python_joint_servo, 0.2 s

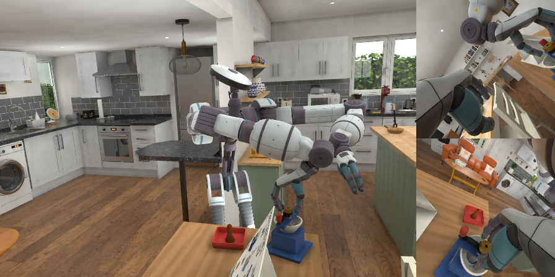R joints 124 6 -113 68 -62 110 14, 724 26 179, 0 1 -100, -73 -69 -1, 39, tips 21 28 153, 34 87 154, 9 88 154. L joints 125 73 -113 123 17 -37 62, 745 299 228, 57 7 -82, -76 44 -49, 45, tips 22 -25 153, 34 -91 154, 9 -91 155. Torso joints 482. Base. Camera 1728 -460 691, -96 18 -20, 19 98 -5
right.servo_j([2.165, 0.097, -1.970, 1.182, -1.075, 1.921, 0.245])
right.gripper.move(0.039)
right.move_thumb(0.021, 0.028, 0.153)
right.move_index(0.034, 0.087, 0.154)
right.move_middle(0.009, 0.088, 0.154)
left.servo_j([2.186, 1.272, -1.978, 2.148, 0.293, -0.641, 1.076])
left.gripper.move(0.045)
left.move_thumb(0.022, -0.025, 0.153)
left.move_index(0.034, -0.091, 0.154)
left.move_middle(0.009, -0.091, 0.155)
torso.move(0.482)
base.move(0.000, 0.000, 0.000)

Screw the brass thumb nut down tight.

right.servo_j([2.227, 0.090, -2.024, 1.336, -1.281, 1.874, -0.123])
left.servo_j([2.183, 1.269, -1.978, 2.146, 0.289, -0.641, 1.080])
left.gripper.move(0.046)
